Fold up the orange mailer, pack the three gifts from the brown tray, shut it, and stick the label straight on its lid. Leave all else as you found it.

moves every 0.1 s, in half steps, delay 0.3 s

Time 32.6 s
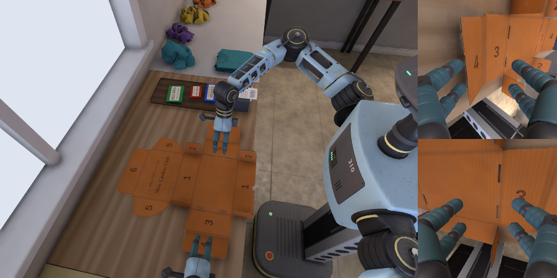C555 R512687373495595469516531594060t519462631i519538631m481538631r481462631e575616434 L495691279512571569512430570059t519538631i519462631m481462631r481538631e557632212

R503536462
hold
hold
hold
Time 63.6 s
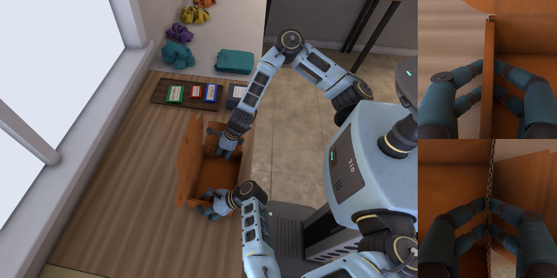C555 R513696373476597504519501598000t520492631i519508631m481508627r481492627e569612426 L495700317430571508518506598003t519512629i519493630m481493626r481513627e533631243

R496366531473506512500i500521500m500522502r500477502
R494360543465506526500m500510501r500489501
R495370563457508538500t500497500m500503501e624512590
R499392582452510545500m500501500
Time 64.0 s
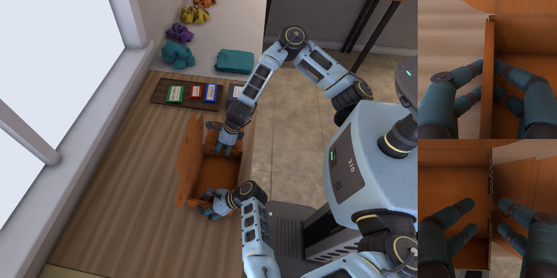C555 R513687374478598500520504598039t519472631i519527632m481527630r481473630e572610429 L495701317431572508518506598003t519512629i519493630m481493625r481512627e533631243

R505428609448514545500m500501500
R514466626446514544500i500501500
R518512632448514541500
R518554621453514534500
